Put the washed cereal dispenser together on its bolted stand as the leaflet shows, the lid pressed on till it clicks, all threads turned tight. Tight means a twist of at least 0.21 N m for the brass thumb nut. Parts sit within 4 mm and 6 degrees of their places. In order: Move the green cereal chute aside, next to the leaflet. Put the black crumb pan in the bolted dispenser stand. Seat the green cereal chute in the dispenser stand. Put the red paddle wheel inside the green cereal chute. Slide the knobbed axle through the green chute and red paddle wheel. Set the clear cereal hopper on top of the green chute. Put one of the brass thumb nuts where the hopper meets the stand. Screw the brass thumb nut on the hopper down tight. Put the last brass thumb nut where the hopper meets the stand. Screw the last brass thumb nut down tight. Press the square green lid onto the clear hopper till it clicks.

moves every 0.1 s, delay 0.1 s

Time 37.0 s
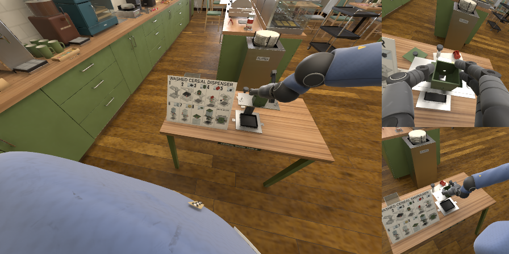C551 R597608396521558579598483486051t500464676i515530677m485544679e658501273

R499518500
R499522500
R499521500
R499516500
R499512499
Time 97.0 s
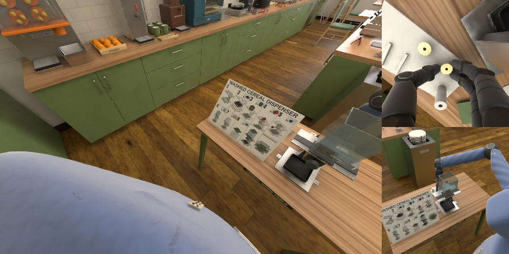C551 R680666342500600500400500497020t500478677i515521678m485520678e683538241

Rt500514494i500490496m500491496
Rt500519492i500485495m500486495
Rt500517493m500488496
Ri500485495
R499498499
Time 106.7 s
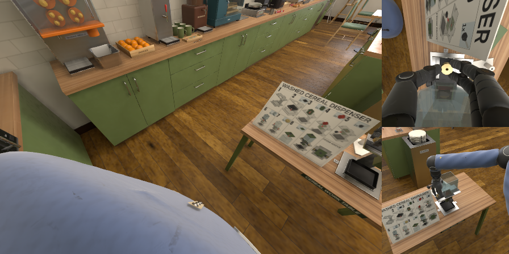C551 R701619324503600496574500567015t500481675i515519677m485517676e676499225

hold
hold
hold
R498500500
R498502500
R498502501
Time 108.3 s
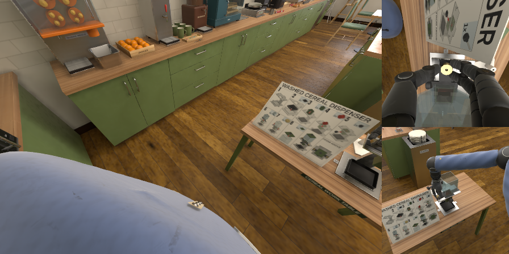C551 R700621324503600496574500567020t500478675i515521677m485520677e676500225

Rt500487501i500513501m500514501
Rt500480501i500520501m500525501
Rt500480501i500520501m500525501
Rt500486500m500514500
Rt500493500
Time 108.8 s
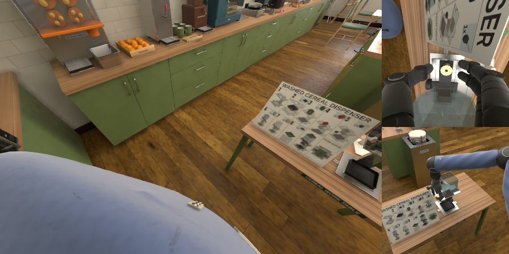C551 R700621324503600496574500567066t500456676i515543678m485546678e677500225

hold
R497497498
R491489492500498499500i500501500
R483479485500496499500
R473475477500491499500e498486475
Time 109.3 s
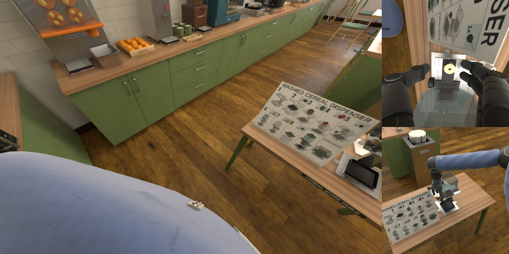C551 R697617321504600497572499569070t500453676i515545678m485546678e676497220

R465476471499486498500e497485470
R461477469499480497500e497487467
R461479469499474497500e496488468
R461480469497470496500e494486472
R461481471496467496500e493486474
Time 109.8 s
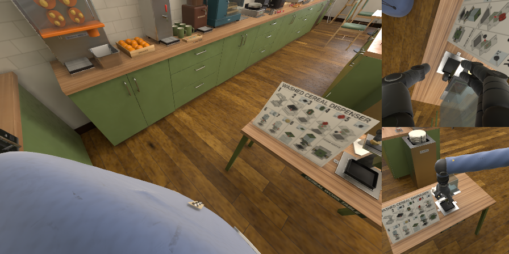C551 R677605305512599499537496593070t500453676i515545678m485546678e674488202

R461481475496465495500e493487478
R465482481495465495500e493488485
R481489499494465495500e494489503
R499498518494466494500e495491520
R513507528493466494500e498496527
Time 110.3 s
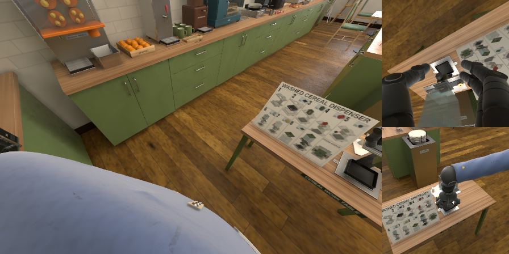C551 R665599301522597502471504596070t500453676i515545678m485546678e670481200

R520511529492466493500e500501527
R522513526492466493500e501503525
R522514524492466493500e501503523
R522516524492467492500e503507523
R523517525491467491500e510521521
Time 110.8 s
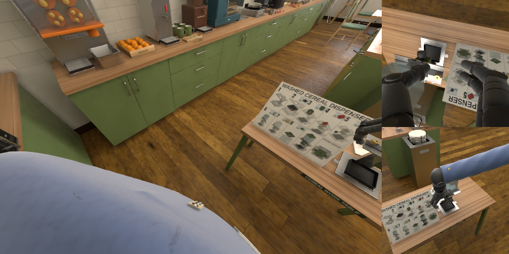C551 R678607315532595505420524556070t500453676i515545678m485546678e669481215

R524518525490467491500e512526520
R524520524490468491500e513529518
R522521522490470492500e511528517
R519523519490473492500e512531514
R512521512493479493500e511528510
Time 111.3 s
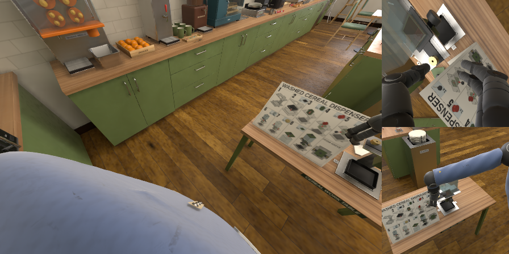C551 R690618327540591508409540501070t500453676i515545678m485546678e673492224

R505519505495487495500
R501513501498493497500
R498507500499496499500
R498502500
hold
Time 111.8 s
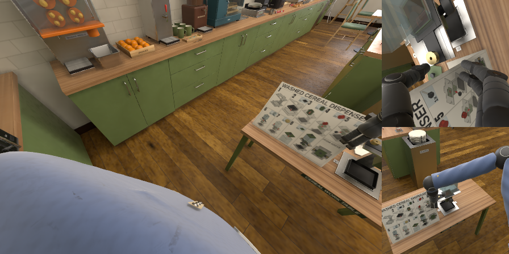C551 R693627330544589509413545481070t500453676i515545678m485546678e676500228

hold
hold
R499499493
R501500486501500500500
R503500483
R505499481
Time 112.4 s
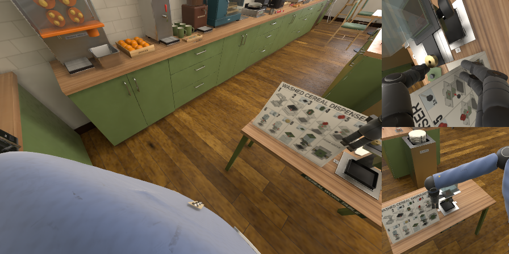C551 R694627326544589510413545481072t500451677i515545678m485546678e678501223

R500499479t500503500
R494499479t500505500
R488499484t500506500e500500492
R483499491t500507500
R481498500
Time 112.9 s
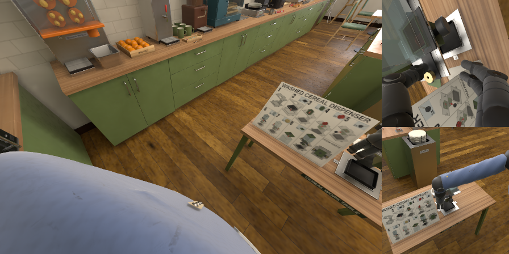C551 R693627317544589510413545481073t500450677i515545678m485546678e678501216

R482498507t500506499
R485499514
R488499521
R495500525
R503500521t500497501
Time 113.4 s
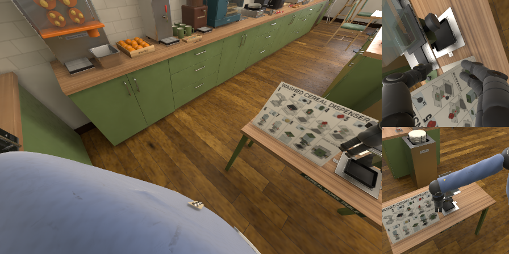C551 R685627323544589510413545482064t500459676i515545678m485546678e677500226

R510498514t500495501e499502508
R514497507t500495501
R514497499
R514498493t500495500
R512499486t500495500
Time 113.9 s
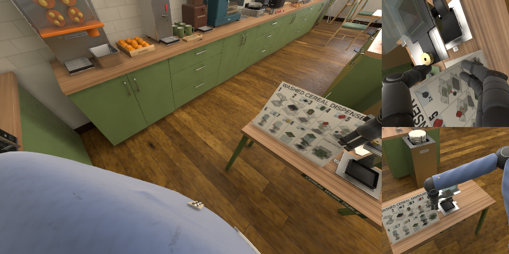C551 R692627327544589510413545481068t500455677i515545678m485546678e677500225

R508499480
R501498478
R494498479500501499500t500503500e503501485
R487499485t500504500e501499493
R483499492t500504500e500500498
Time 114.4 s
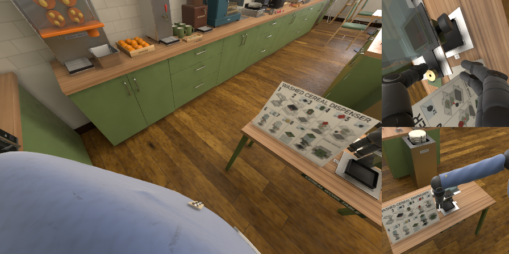C551 R693627318544589510413545481073t500450677i515545678m485546678e678501216

R482499500t500504500e499500505
R482498507t500505500e498499512
R484498515e498499518
R488498522t500505499e497500521
R494498528e497501520
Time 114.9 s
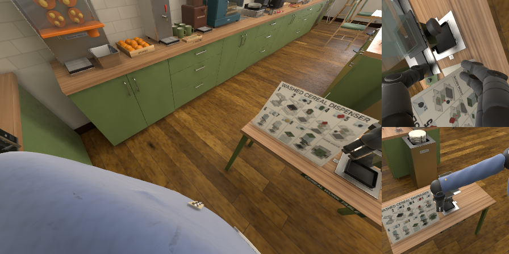C551 R686627319545589509413546485068t500455676i515545678m485546678e677499224

R503501526e499504515
R510500515t500495501e501504504
R514498506t500495501
R515496498
R514497492t500497500
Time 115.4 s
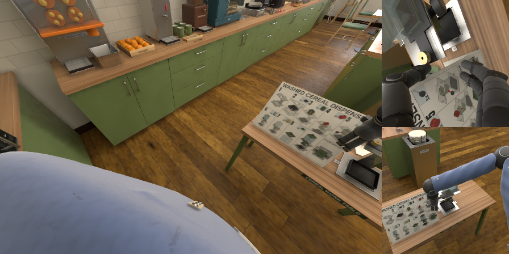C551 R690627328544589509413545481068t500455676i515545678m485546678e676500226

R511499486
R507499480t500499500
R500499479
R493499480t500503500e503502484
R487499486t500505500e501499491
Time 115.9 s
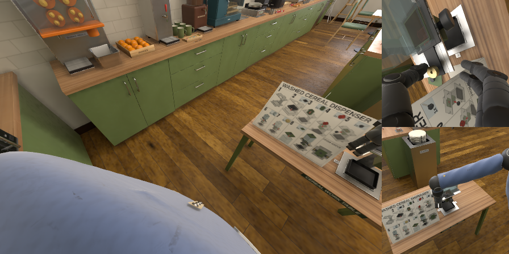C551 R694627320544589510413546481074t500449677i515545678m485546678e678501217

R482498492
R481498500t500505500
R482499508
R485499515
R489499522
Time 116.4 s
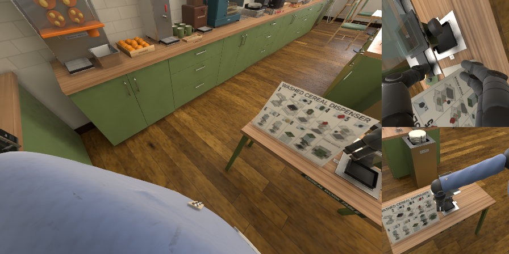C551 R687627318545589509413546483070t500453677i515545678m485546678e677499221

R496500526
R504500522t500497500e498501514
R510498514t500494500
R514497506t500494500
R515498498
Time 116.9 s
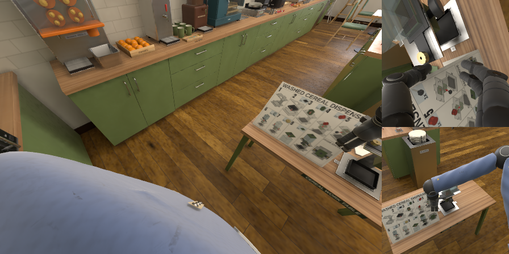C551 R689627327545589509413545482068t500455676i515545678m485546678e676499227

R514498492
R511498485t500497501
R507498480
R500499479e504503481
R493499481t500503500e502500485
